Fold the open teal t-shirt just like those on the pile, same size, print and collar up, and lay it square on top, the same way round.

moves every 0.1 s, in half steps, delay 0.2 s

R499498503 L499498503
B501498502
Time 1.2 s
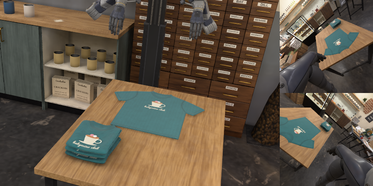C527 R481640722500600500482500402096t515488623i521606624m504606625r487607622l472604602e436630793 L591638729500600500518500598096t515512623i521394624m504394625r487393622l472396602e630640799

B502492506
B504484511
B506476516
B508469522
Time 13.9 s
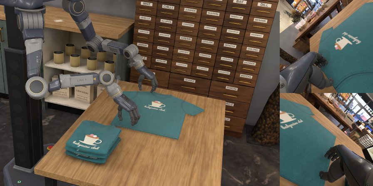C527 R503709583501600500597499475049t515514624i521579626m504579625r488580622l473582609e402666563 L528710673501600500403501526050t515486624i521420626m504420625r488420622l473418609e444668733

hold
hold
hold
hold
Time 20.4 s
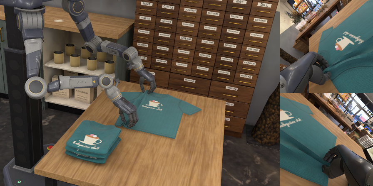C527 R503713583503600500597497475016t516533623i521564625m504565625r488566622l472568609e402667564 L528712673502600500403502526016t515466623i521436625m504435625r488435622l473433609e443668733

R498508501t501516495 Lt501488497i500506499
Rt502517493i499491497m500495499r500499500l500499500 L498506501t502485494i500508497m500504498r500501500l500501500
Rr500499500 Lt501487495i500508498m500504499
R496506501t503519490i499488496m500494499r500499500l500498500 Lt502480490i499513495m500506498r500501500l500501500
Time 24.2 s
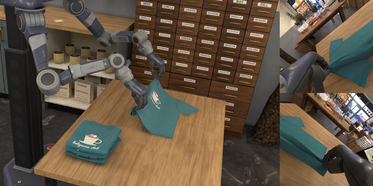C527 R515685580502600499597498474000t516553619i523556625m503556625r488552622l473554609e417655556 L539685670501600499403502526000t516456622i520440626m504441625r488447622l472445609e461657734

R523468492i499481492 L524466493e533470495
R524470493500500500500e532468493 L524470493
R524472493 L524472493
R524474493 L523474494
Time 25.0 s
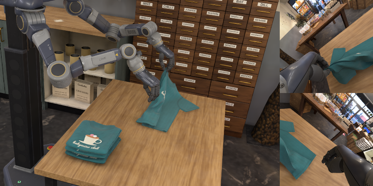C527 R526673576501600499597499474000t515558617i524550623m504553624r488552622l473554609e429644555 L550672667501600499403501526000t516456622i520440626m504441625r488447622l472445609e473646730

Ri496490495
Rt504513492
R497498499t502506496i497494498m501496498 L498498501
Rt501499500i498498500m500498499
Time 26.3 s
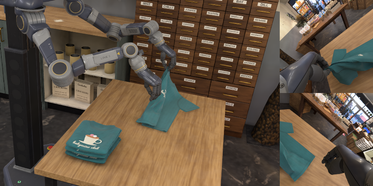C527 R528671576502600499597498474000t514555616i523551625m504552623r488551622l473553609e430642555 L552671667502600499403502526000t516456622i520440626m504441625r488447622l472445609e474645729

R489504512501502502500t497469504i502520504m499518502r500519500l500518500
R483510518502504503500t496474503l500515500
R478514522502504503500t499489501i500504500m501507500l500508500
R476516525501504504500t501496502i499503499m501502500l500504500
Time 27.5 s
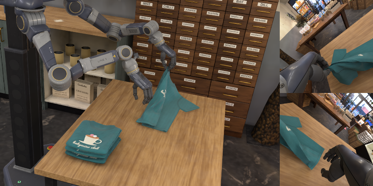C527 R517683589494600503594507466030t513523623i522569627m504569625r488570622l472572610e428650560 L552671667501600499403502526000t516456622i520440626m504441625r488447622l472445609e474645729

R494540513502506506500
R498540511502506506500
R500540507502506506500
R501540504503506505500
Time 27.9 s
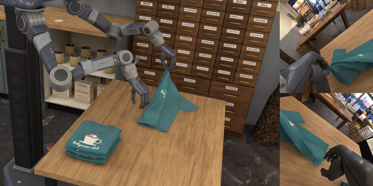C527 R515691593489599505591513461030t514524624i521569625m504569625r488570622l472572610e428653563 L552671667502600499403502526000t516456622i520440626m504441625r488447622l472445609e474644729

R501540504502506503500
R499536503502506503500
R499532503502504503500
R498528501502504503500
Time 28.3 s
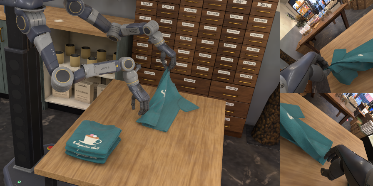C527 R515701594485599508589517457029t515525624i521569625m504569625r488570622l472572610e429655566 L552671667501600499403502526000t516456622i520440626m504441625r488447622l472445609e474644729

R498524501501504502500e505498504
R498518501501502502500
R497508499
hold
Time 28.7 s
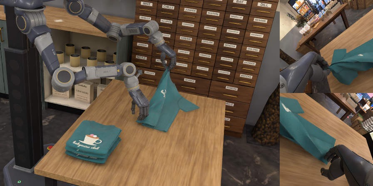C527 R515707595482598510587520454029t515525624i521569625m504569625r488570622l472572610e429655568 L552671667501600499403502526000t516456622i520440626m504441625r488447622l472445609e474644729

hold
hold
R497500499 L497498499
R496504501
R496506501
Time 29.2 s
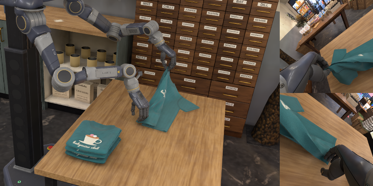C527 R515709595482598510586521454029t515525624i521569625m504569625r488570622l472572610e429655568 L552671667501600499403502526000t516456622i520440626m504441625r488447622l472445609e474644729

R498504501
R498504501
R496504501
R496506501
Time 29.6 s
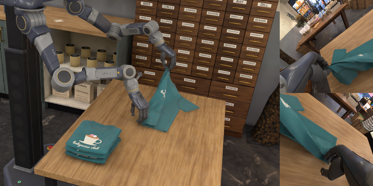C527 R515710595482598510587521454029t515525624i521569625m504569625r488570622l472572610e429656568 L552671667501600499403502526000t516456622i520440626m504441625r488447622l472445609e474644729

R497506499
R496506501
R496506501
R496508501
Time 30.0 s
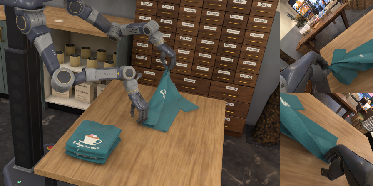C527 R515711595482598510587520454029t515525624i521569625m504569625r488570622l472572610e429656568 L552671667502600499403502526000t516456622i520440626m504441625r488447622l472445609e474644729

Ri500501501
Rm500501501
Rm500502501
Ri500502501
hold
Ri500503501
hold
Rm500502501
R493506500499500503500i500504500 L494500502
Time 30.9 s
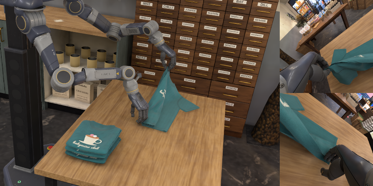C527 R515711595483598510587520454028t515525624i521568625m504569625r488570622l472572610e428657568 L552671667502600499403502526000t516456622i520440626m504441625r488447622l472445609e474644729

R487506499499498503500m500503501 L486502504
R485506496 L482504505501500497500
R484506494499496503500 L482504505
R482506495 L482504502
R481506493501496502500i500501501 L481506503
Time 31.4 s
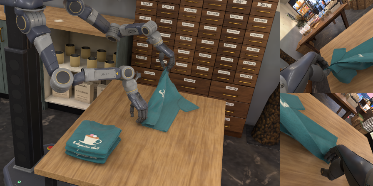C527 R514711595483598509587520455030t515525624i521570625m504570625r488570622l472572610e427657568 L550672667502600499403503526000t516456622i520440626m504441625r488447622l472445609e473646730

R481506493501496502500m500501500 L482506505
R481506493499496503500 L480508506499500498500
R482506495499496503500i500501500m501500500 L480510506
R481506493501496502500m500499500 L480510506499500498500
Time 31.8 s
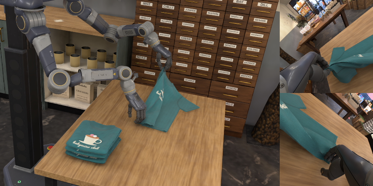C527 R511711594482598509589520458031t515525624i521570626m504571626r488570622l472572610e424658567 L546673668503600499403503526000t516456622i520440626m504441625r488447622l472445609e470649732

R479506494501496502500i501500500 L480512506501500497500
R479506494499496503500 L477516506501500497500
R479506494499496503500 L477516506
R479506494501496502500i499500500 L477516506498500497500
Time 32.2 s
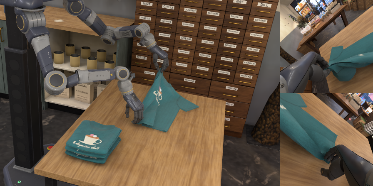C527 R508711593482598508590520461030t515525624i521570625m504570625r488570622l472572610e421660566 L542676670505600499403505526000t516456622i520440626m504441625r488447622l472445609e465653734

R478506493501496502500 L478518507499500496500e473518511
R478504493499496503500m500500501 L478520507499500496500e475516509
R478504493499496503500m500500501 L477520506
R479504494501496502500i500501501 L477522506498500497500
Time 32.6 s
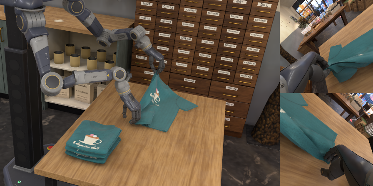C527 R505711591482598507591520464029t515525624i521569625m504570625r488570622l472572610e417661565 L537680671507600498404507526000t516456622i520440626m504441625r488447622l472445609e459657735

R478504496501496502500 L477522506499500496500
R476504497499496503500 L477522508499500496500
R478506496499496503500i500501500 L477522508499500496500
R479506497501496502500 L476520507499500496500
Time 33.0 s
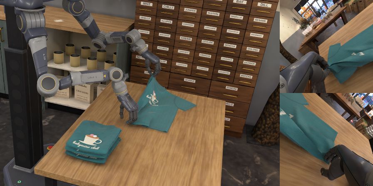C527 R501711590482598507592520467029t515525624i521569626m504569626r488570622l472572610e413663564 L533685673510599497404511526000t516456622i520440626m504441625r488447622l472445609e452662736

R484506498 L483512504
hold
Rm500501500
hold
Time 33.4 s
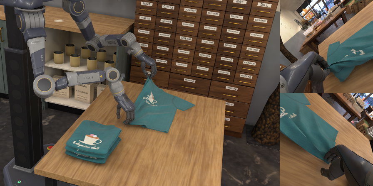C527 R498711590481598507593520469029t515525624i521569626m504569626r488570622l472572610e410664564 L528689674513599497404514525000t516455622i520440626m504441625r488447622l472445609e444667736

hold
hold
hold
R487504499499498503500e497498495 L489510502498500497500
R480504499m499501500e489500495 L480520506498500494500
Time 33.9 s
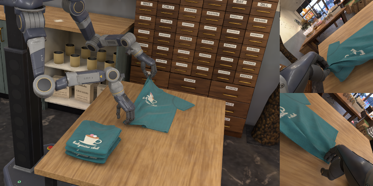C527 R498711589481598507593520469029t515525624i521569625m504569625r488570622l472572610e410664564 L528690674513599497404514525000t516455622i520440626m504441625r488447622l472445609e444667736

R477504498499498503500 L476520507498500494500
R477504501500496500500 L476520507498500494500
R478504500 L477522508498500494500e451516492
R478504500499498503500 L477522508499500496500
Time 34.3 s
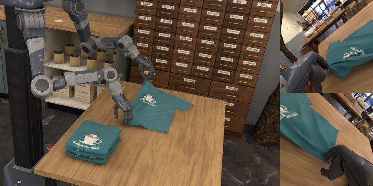C527 R494711589481598506593520470030t515525624i521569626m503570625r488570622l472572610e408664563 L525694675517598495405518525000t516455622i520440626m504441625r488447622l472445609e436670734

R479504502499498503500m501500500 L477522508499500496500
R479504502501498502500 L478520507498500494500
R478504503501498502500 L478520507498500494500
R477504501 L478520507498500494500
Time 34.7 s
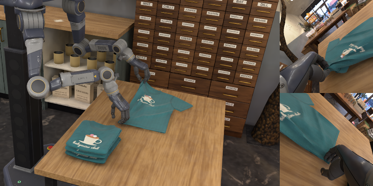C527 R491711589481598506594520472030t515525624i521570626m504570625r488570622l472572610e404666563 L520699677521598494406522525000t516455622i520440626m504441625r488447622l472445609e424674731

R479504502499498503500 L480518506498500494500
R481504501 L481518508499500496500e483488528
R481504503 L481518508499500496500e487486535
R481504503501498502500 L480518506498500494500e486486533
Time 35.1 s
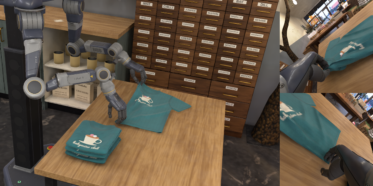C527 R487711590481598505594520473030t515525624i521570626m504570625r488570622l472572610e400667564 L516703678526596493407527525000t516455622i520440626m504441625r488447622l472445609e415674732

R481504503 L482516505498500494500e487486528
R481504503 L482514505498500497500e491486526
R482504505 L482512505498500497500e494484528
R482504505498498501500i499500499 L483510507499500496500e500484529
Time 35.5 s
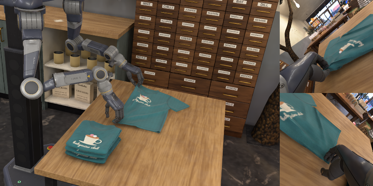C527 R484711590481598506594520474030t515525624i521570626m504570625r488570622l472572610e397668565 L512707679530595492408531524000t516455622i520440626m504441625r488447622l472445609e412671739

R482504505 L484508506e502484528
R482502505m499499500 L483506504499500498500e503484527
R482502505 L483504504e502484525
R483502504i501500500 L486502504499500498500e501486519
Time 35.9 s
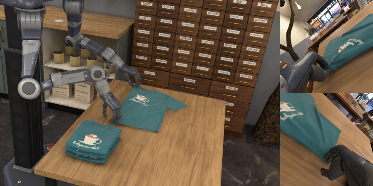C527 R481711591481598505595520475030t515525624i520570625m504569625r488570622l472572610e393670567 L509709681532594492409533524000t516455622i520440626m504441625r488447622l472445609e411667745

Ri501500501 L492500503
Rm500501501
L497500499
hold
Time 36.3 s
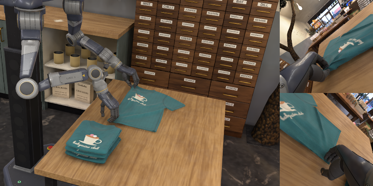C527 R478711592481598505595520475029t515525624i521569625m503569625r488570622l472572610e391670568 L507710681533594491409534524000t516455622i520440626m504441625r488447622l472445609e411664749

Rm501501500
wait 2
R497502502 L497502502
L494504502e506494508
Rm500501501 L492504503e509492513
L492504503e508492512
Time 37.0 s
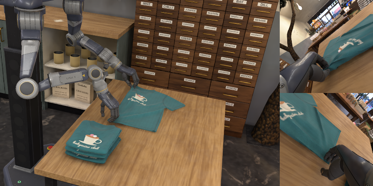C527 R478711592480598505595520475029t515525624i521569625m504569625r488570622l472572610e391670568 L507710681533594491409534524000t516455622i520440626m504441625r488447622l472445609e411664749

L494502502t502477488i500518493m500507497r500498500l500498500e508492509
Lt500494497i500507497m500500499r500492500l500493500e510494508
Lt499513501i500495499m500493500r500490499l500488500
Rm499502500 Lt498519502i500492500m500491500r500487500
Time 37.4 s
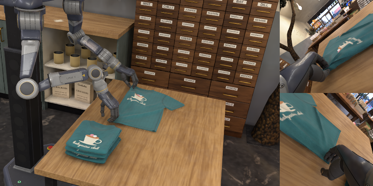C527 R478711592480598505595520475029t515525624i521569625m504569626r488570622l472572610e391670568 L505711682533594491409534524000t517455622i521440626m504441625r488446622l472444609e413662752

Ri501501501 Lt498521502i500490500m500492500l501492500
Lt499511501i500495500m500496500l501495500
Lt500504501
Rm500501500 L498500501t500502501
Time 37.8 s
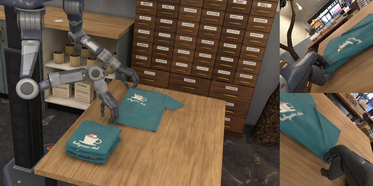C527 R478711592480598505595520475029t515525624i521569625m504570625r488570622l472572610e391670568 L505711681533594491409534524024t515472624i521433625m504432625r488433622l472432609e414662752

Ri500501500
Lt500503501e512494507
L498500501
Rm501500500 Le514492510
Ri500502500 L496500501
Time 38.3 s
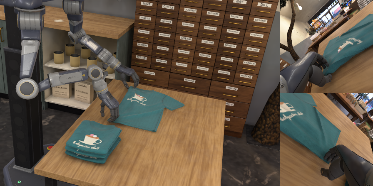C527 R478711592481598505595520475030t515525624i521569626m504570625r488570622l472572610e391670568 L505711682533594491409534524027t515474624i521431625m504431625r488431622l473429609e415661753

L496498501e511490509
Lt500504500e515488512
L497498499t500503500
R497500499 L494498502e509490511
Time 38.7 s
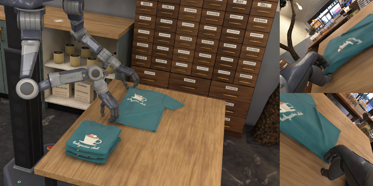C527 R478711592480598505595520475030t515525624i521569625m504570625r488570622l472572610e391670568 L505710682533594491409534524028t515474625i521431625m504431625r488431622l473429609e417659755

R497494499 L488496503e510486515
R497488499499500498500m499499501 L482492505e503484515
R497480499499500496500t500498500i500502500m499501500r500502500l500501500 L477488506i500498501m500498501r500498500l500498500e501482516
R496474501499500496500l500502500 L477484506502500503500e516476521
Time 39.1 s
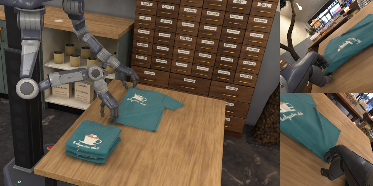C527 R478711592480598505595520475030t515525624i521570625m505570625r488570622l472572610e391670568 L504710682533594491409534524030t515477625i521431625m504431625r488431622l473429609e419657758

R497468502498500494500i499500500m500501500r500501500l500501500 L482478505503500508500i500499500m500499500e539464527
R498466501497500492500t501496500i500503500m500504500r500504500l500504500 L488468503503500512500t500503500i500497500m500497500r500496500l500496500e553458525
R497464499498500489500t501499500i500501500m500501500r500501500l500501500 L494460502504500517500t500499500i500500499m500500499r500500499l500499500
R497464499498500489500t500495500i500505500m500505500r500505500l500505500e497496492 L502456499505500518500t500505500i500495500m500495500r500495500l500495500
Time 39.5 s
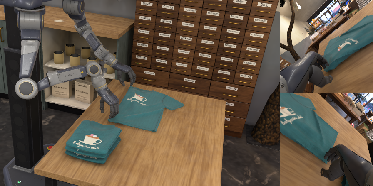C527 R478705592484599504595517474033t514523624i521572625m504571625r488571622l472573610e391670567 L499707683530595492408531524032t515477625i521430626m504430626r488429622l473428609e423651763

R497466499497500492500t500499500i500501500m500501500r500501500l500501500 L505456497507500517500t500501500i500499500m500499500r500499500l500500499
R497472499498500494500t500495500i500504500m500505500r500505500l500505500 L509464496504502514500t500506499i500494500m500494500r500494500l500494500
R498478501498500494500i500503500 L511476495502500511500t500505500
R498486501 L507486496502500506500t500504500
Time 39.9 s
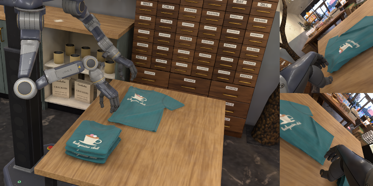C527 R478698592491600502596509474041t515519624i521575626m504575625r488575622l472577610e390669566 L499698683518598495405518525039t515480625i521426625m504426625r488426622l473424609e435643766

hold
hold
L497500499500500500500
R497500499
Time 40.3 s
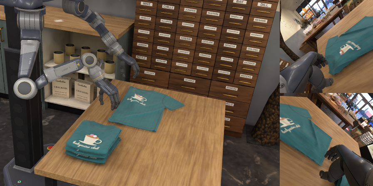C527 R478695592494600501596506474047t515516624i521578626m504578625r488579622l472581610e390669566 L501694683512599497404513526047t515485624i521422625m504422625r488421621l473419609e441640765

R499500498t500502500i500499500r500497500l500497500 L500498500t500498500r500503500l500503500
R508500497t500507500i500497500m500498500 L508498497t501493499i500503500m500501500
R517500496t500501500i500499500m501500500 L517498493501500502500t500498500m500503500
R523500494501500497500t500506499i500496499m500497499 L523500492t500493499i500503500m500502500
R526500495t500498500i500499500m500498500 L527500489t500501500i500500501m500499500
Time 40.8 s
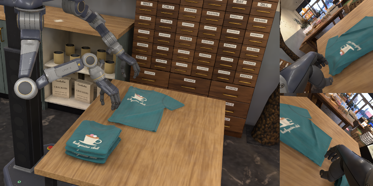C527 R480695591494600501596507474042t515520624i521576626m504577625r488576622l472578610e390669565 L502694682512599497404512526043t515481624i521423625m504422625r488424621l473422609e442640765

R530498494 L531498489501500502500i500500501m500501500
R533498492499500498500 L534498487i500500499m500501500
R538500492 L537498487499500503500i500500499e537492483
R541500489 L539498486e537490480
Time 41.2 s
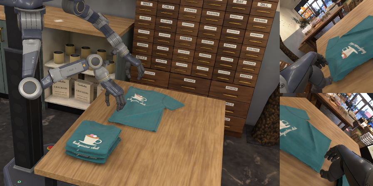C527 R486695590495600501596506474041t515519624i521575625m504575625r488576622l472578610e396668564 L509694680510599498404510526041t515480624i521424626m504424625r488424621l473422609e448640762

R542500491501500497500 L543498486501500502500e538490477
R542500491499500496500 L545500485e538492475
R545502489 L547500483501500502500e538492475
R547504488 L547502483e537492473
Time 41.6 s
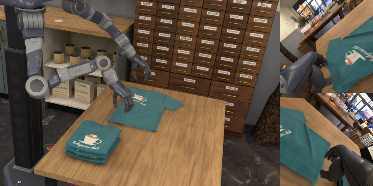C527 R496695588496600501597505474042t515518624i521575626m504575625r488576622l472578610e403664562 L519694677508600498404508526041t515481624i521424625m504425625r488424621l473422609e456638758

R548510490501500497500 L548506482499500503500e535492470
R548514490499500496500 L549512484e534494468
R544518490 L548516485501500502500
R539520491 L542518484501500502500
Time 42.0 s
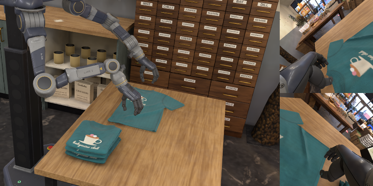C527 R508697586497600501597503474042t515518624i521575626m504575625r488576622l472578610e412661560 L530696673505600498404506526041t515481624i521424625m504425625r488424621l473422609e464636752

R535520491498500497500 L534520487
R529522493 L529522490501500502500
R523526494 L524526493
R518530495501502497500 L520530494
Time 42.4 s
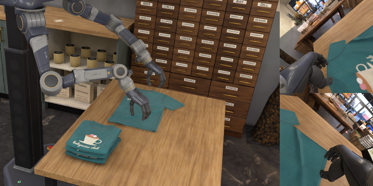C527 R517702584498600500597502474042t515518624i521575626m504575625r488576622l472578610e418658561 L539701670504600499404504526041t515481624i521424625m504425625r488424621l473422609e470636745

R509530496e508498504 L511530495498498501500
R503526498499500498500 L505526497499498503500
R499522498 L502522499
R497518502 L498518501
